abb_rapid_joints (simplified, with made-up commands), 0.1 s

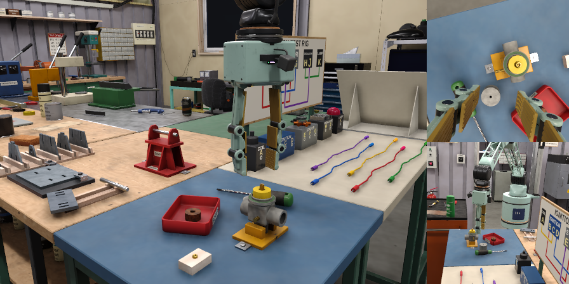R joints 28 52 73 0 55 -96, 865 -445 135, -1 0 -100, -93 37 1, 67. Torso joints 163. Camera 273 -836 359, 73 63 -25, 65 -76 -1
MoveAbsJ [28.0,51.8,73.4,-0.2,55.2,-96.2], v10, fine, tool0;
g_MoveTo 67.1;
Set_torso [162.7];

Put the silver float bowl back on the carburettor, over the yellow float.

MoveAbsJ [27.0,53.1,73.3,0.2,53.3,-76.9], v200, fine, tool0;
